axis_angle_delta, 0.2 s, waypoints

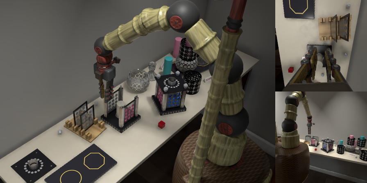R 555 266 974, -1 -1 -100, 93 36 -1, 24. Base. Camera -546 819 2056, 63 -42 -65, -52 -85 5

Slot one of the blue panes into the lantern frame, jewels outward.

position: 1.3 4.7 -0.6; rotation: 0.26 -0.04 0.96 1.9
base: 0.0 0.0 0.0
